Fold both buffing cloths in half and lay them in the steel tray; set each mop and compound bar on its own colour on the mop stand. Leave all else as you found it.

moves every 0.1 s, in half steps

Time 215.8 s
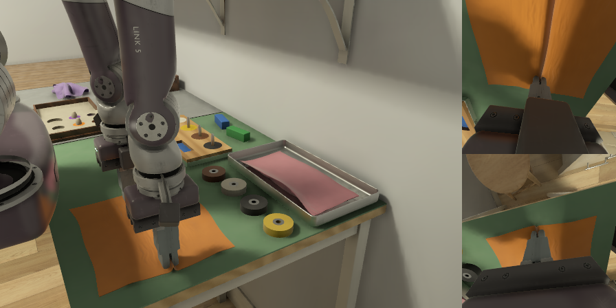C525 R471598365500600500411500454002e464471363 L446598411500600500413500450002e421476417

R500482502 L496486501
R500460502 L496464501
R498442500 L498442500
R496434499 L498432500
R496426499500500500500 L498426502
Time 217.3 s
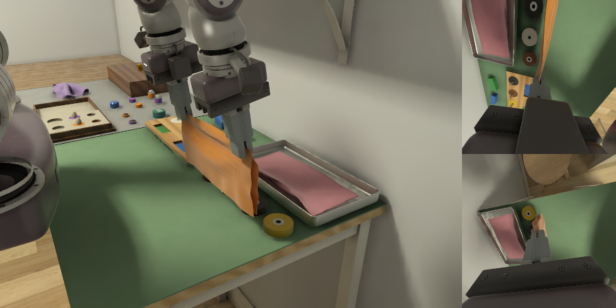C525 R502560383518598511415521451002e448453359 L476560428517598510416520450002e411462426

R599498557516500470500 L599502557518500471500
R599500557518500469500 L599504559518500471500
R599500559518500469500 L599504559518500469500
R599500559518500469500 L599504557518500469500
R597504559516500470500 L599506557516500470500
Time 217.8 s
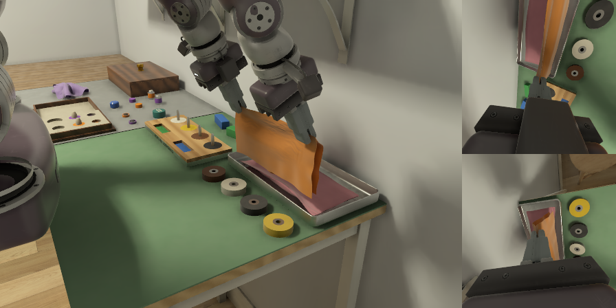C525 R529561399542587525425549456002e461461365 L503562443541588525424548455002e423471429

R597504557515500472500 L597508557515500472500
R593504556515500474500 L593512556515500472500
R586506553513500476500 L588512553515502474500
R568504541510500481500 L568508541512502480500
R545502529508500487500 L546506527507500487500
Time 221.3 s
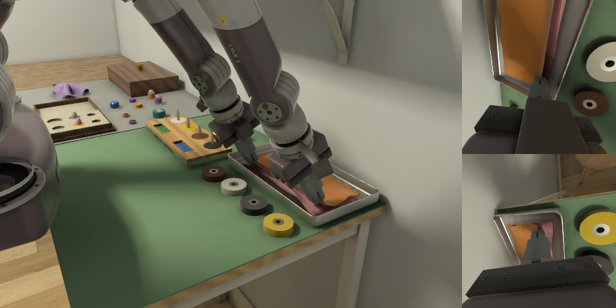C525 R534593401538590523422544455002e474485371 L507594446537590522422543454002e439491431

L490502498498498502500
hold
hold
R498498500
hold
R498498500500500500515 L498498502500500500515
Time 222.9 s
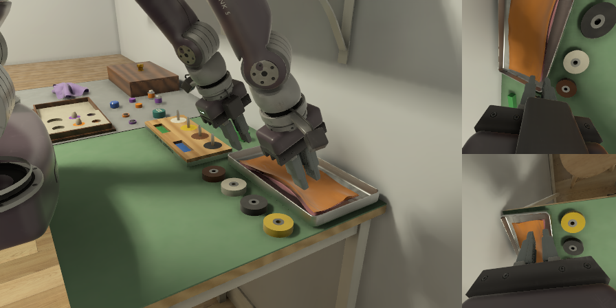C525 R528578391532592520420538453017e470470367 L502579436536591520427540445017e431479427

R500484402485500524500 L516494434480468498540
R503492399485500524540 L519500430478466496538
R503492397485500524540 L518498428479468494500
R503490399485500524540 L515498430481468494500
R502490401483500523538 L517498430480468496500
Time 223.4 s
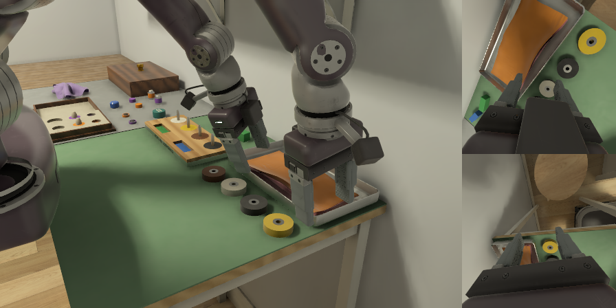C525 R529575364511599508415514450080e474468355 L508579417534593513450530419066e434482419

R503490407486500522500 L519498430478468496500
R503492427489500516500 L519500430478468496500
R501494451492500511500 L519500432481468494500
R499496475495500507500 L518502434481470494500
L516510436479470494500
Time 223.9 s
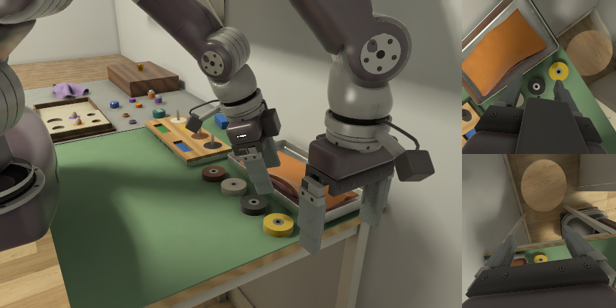C525 R530574350499600501414500449094e478471349 L514580397535594506479514403066e437488411

R498498500498500500500 L515526444479468494500
L513536454480470496500
L509534465484476497500
L504526476489484496500
L500514490494492497500
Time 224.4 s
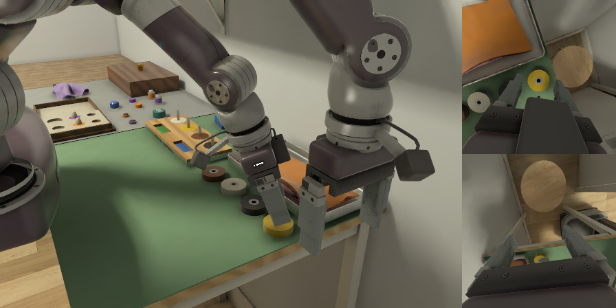C525 R530574350500600500414500449094e478471349 L517588387537593501501500400066e440497406

L498502498
hold
hold
L500512500
L504526501500502498500
L502532500
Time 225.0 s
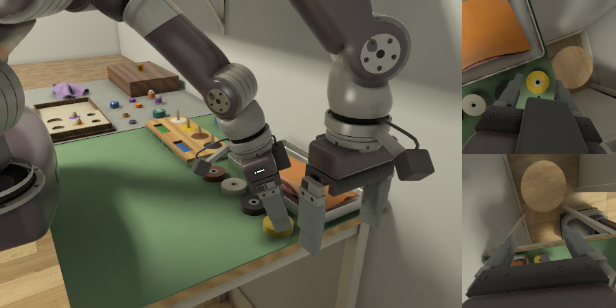C525 R530574350500600500414500449094e478471349 L517592387537593500501500400066e441500406

L500528500
L498514502
L496504501
hold
hold
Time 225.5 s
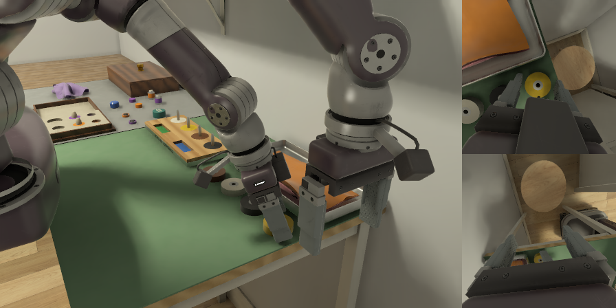C525 R530574350500600500414500449094e478471349 L518596387538593500501500400066e442502405

L498498502500500500460
L498500502500500500460
L498500500500500500460
L498496500500500500490
L498478500500500500490
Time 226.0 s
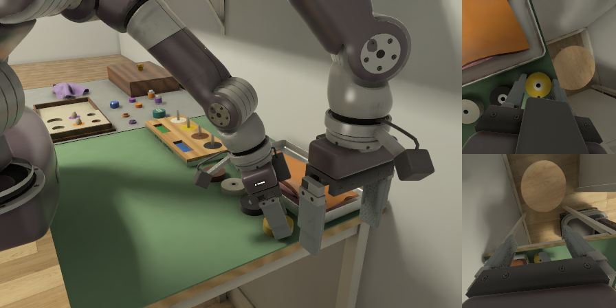C525 R530574350500600500414500449094e478471349 L518595387537593500501500400051e442502405

L497454504500500500490
L491430515500498500500
L484418530500494500500
L470442562500484500500
L461474590500474500500
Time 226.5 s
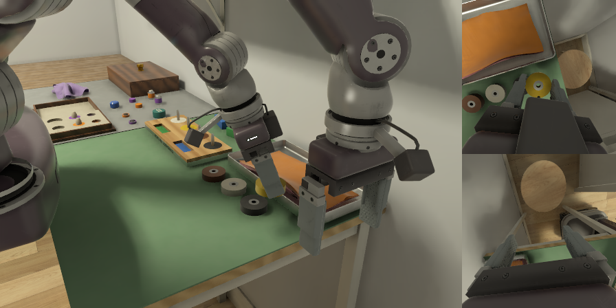C525 R530574350500600500414500449094e478471349 L513580397538593503509500400051e437489410

L456490604500470500500
L453496607502470502500
L452498605502470502500
L452498605502470500500
L452498605502470500500
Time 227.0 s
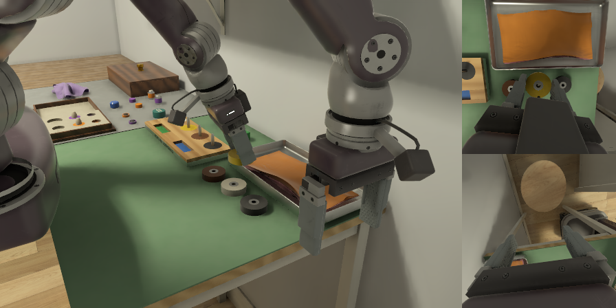C525 R530574350500600500414500449094e478471349 L501579425535593513536499407051e430480422

L452498605502470500500
L452498605502472500500
L452496605500472500500
L452496605500470500500
L452498605502470500500
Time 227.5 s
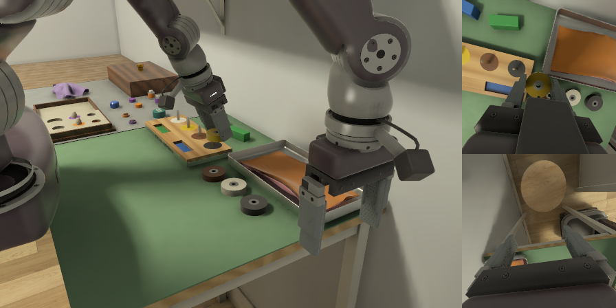C525 R530574350500600500414500449094e478471349 L488579453531593521559499419051e423476434

L451498607502470500500
L452498605502470502500
L450498605502470502500
L450498605502470500500
L452498603502472500500
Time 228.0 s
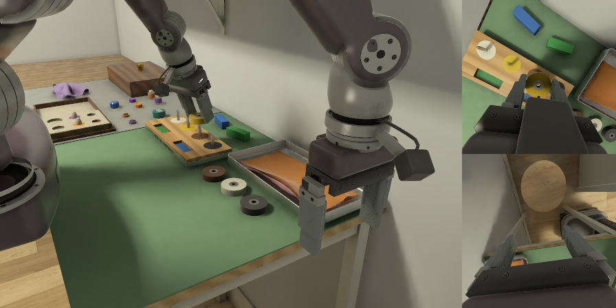C525 R530574350500600500414500449094e478471349 L475579481523593529579500438051e418475445

L455496599502472500500
L463496580502476500500
L473498556502484500500
L486498530
L494498509
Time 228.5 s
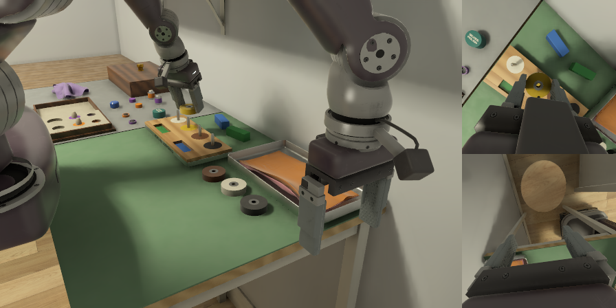C525 R530574350500600500414500449094e478471349 L468579496518593532587500450051e416476453

hold
hold
L494508499
L491518496
L492522499
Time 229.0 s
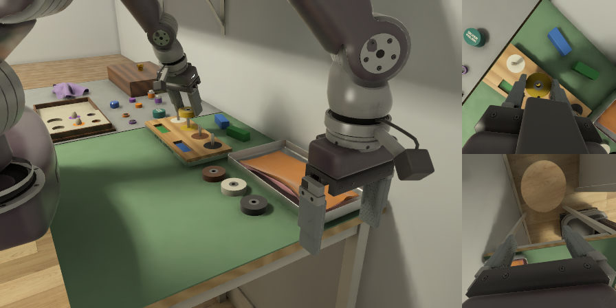C525 R530574350500600500414500449094e478471349 L467582496518593533587500450051e416477453

L496520499
L498522500
L498526500
L498528500
L498528500
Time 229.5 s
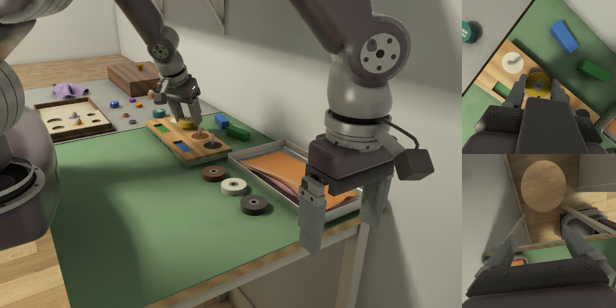C525 R530574350500600500414500449094e478471349 L467589496518593533587500450051e418481455

L498516500
hold
L498498500500498498490
L498498500500498498490
L498498500500500500490
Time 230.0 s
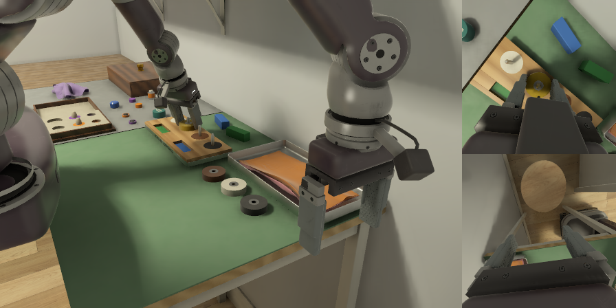C525 R530574350500600500414500449094e478471349 L467590496519593533587500451049e419483455

hold
hold
hold
L498496502500500500511
hold
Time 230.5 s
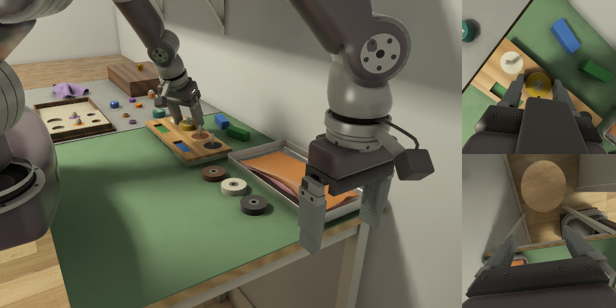C525 R530574350500600500414500449094e478471349 L467590496518593533587500451060e419483455

hold
L498496500
L498480500
L501460496500502500500
L508448477498508500500
L519448453498514502500
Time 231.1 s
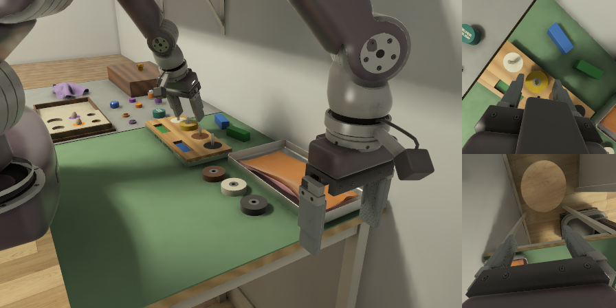C525 R530574350500600500414500449094e478471349 L468583494519593532586500449060e417478453

L530466426497522504500
L537488409497528506506
L543498402497530506500
L541502402497532506500
L541502402495532503500
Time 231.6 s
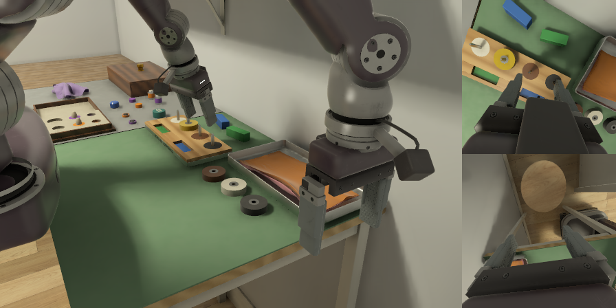C525 R530574350500600500414500449094e478471349 L479579471522594525570503429066e420474442

L541500400495530503500
L541500400495530503500
L543500400495532503500
L541502400495532505500
L541500400495532505500
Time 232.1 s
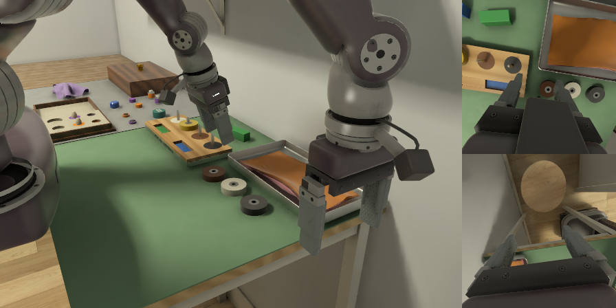C525 R530574350500600500414500449094e478471349 L491579444524596516548503412066e426476432

L541500400495532503500
L539500399495532503500
L539500401495530503500
L539502401495532503500
L538518407495532503500
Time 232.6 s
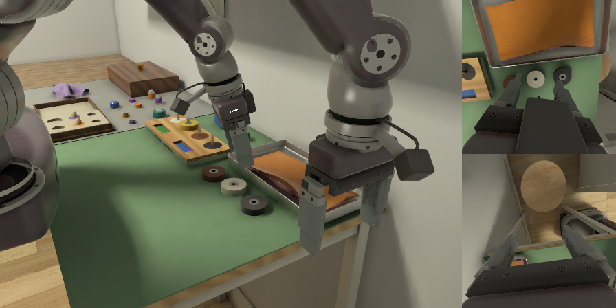C525 R530574350500600500414500449094e478471349 L502579417523597506520502402066e434482421

L534534419497530504500
L523538441498524502500
L513534464496516501500
L503518482498508500500
L499506496
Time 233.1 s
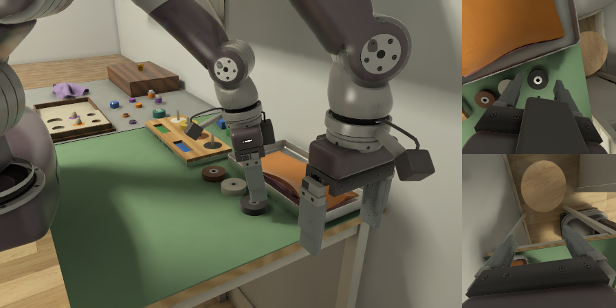C525 R530574350500600500414500449094e478471349 L508587403521598501502500400066e440492415

hold
hold
L496510501498502500500
L494520501
L494526501
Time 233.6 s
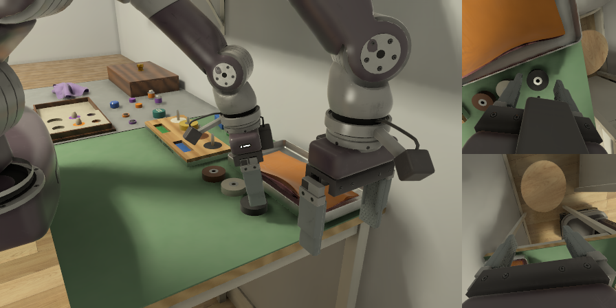C525 R530574350500600500414500449094e478471349 L508590403521598500501500400066e440493415

L494528501500500500500
L496526501
L496522501
L498512502
hold
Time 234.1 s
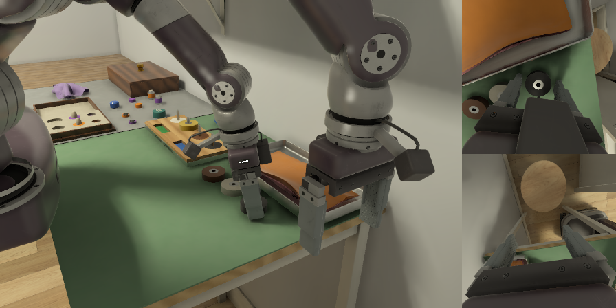C525 R530574350500600500414500449094e478471349 L507596403521598500501500400066e442497414

L498498500
hold
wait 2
L498498502500500500460
L498500502500500500460
L498500500500500500460
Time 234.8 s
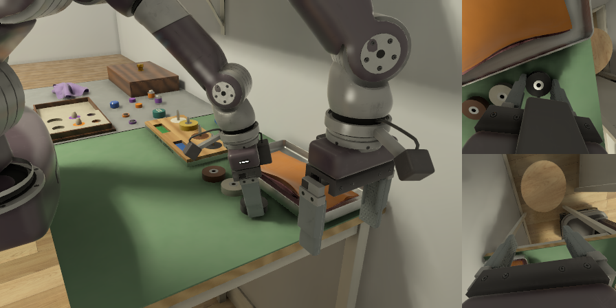C525 R530574350500600500414500449094e478471349 L507596403521598500501500400051e442497414

L498496500500500500490
L498482500500500500490
L497462504500500500490
L490446522
L481440545
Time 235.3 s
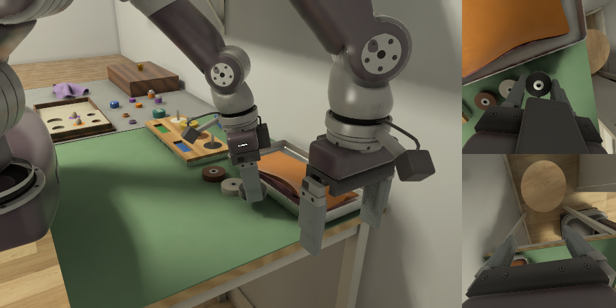C525 R530574350500600500414500449094e478471349 L506588406521598500501500400051e440492416

L473458570
L467480589
L465488597
L465490597
L464490597
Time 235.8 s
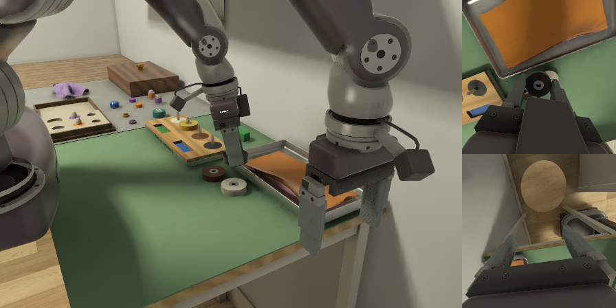C525 R530574350500600500414500449094e478471349 L498583430521598499501499400051e434482428

L464490597
L464490597
L464490597
L466490595
L467490589
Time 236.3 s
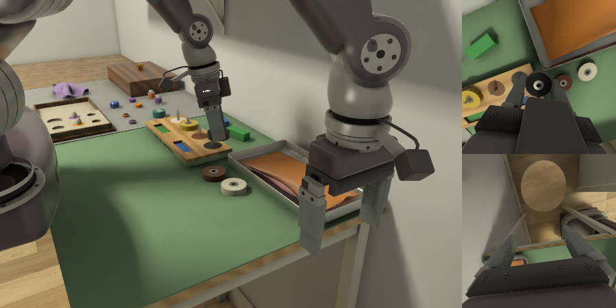C525 R530574350500600500414500449094e478471349 L488581456521598500501499400051e428478442

L474492572500500500500
L481496549
L489496524
hold
L498498502
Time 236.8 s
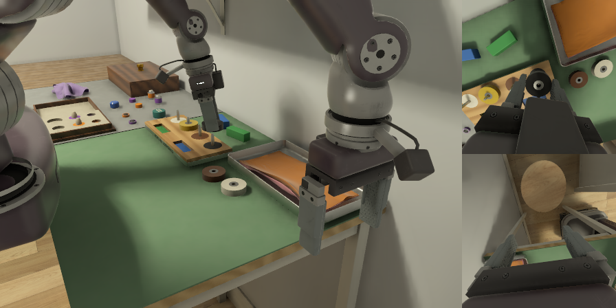C525 R530574350500600500414500449094e478471349 L485580465521598500501499400051e425477447

hold
L498500502
L498508500
L498518500
L498520500
L498520500
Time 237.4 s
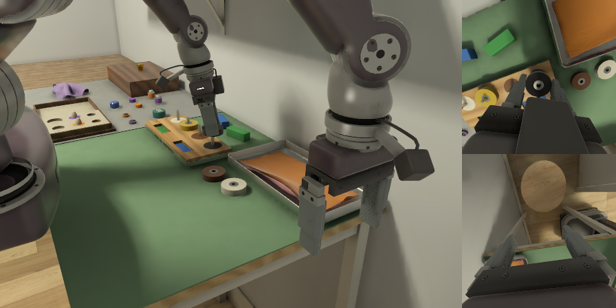C525 R530574350500600500414500449094e478471349 L485583465520598500501500400051e427479448

L496522499
L496526499
L498528502
L498524502
L498514502
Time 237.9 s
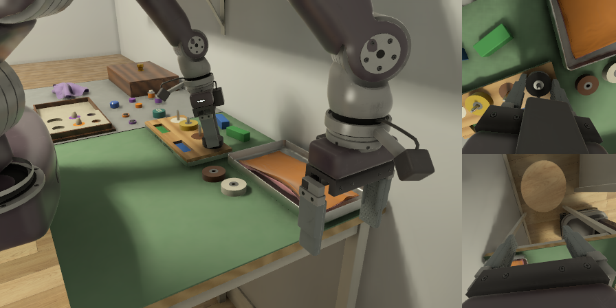C525 R530574350500600500414500449094e478471349 L485590465521598500501499400051e429483449

L498504500
hold
hold
L498498500500500500510
hold
hold
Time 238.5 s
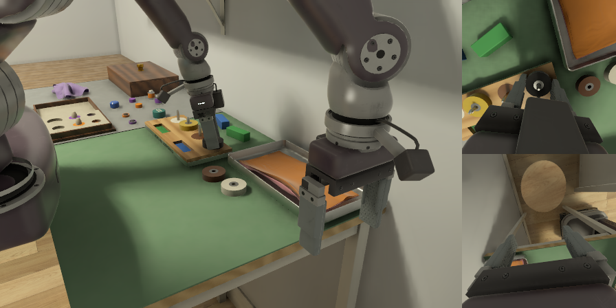C525 R530574350500600500414500449094e478471349 L485591465520598500501500400051e429483449

L498494502
L498478502
L497462495
L499450475499506496500
L503446452500512492500
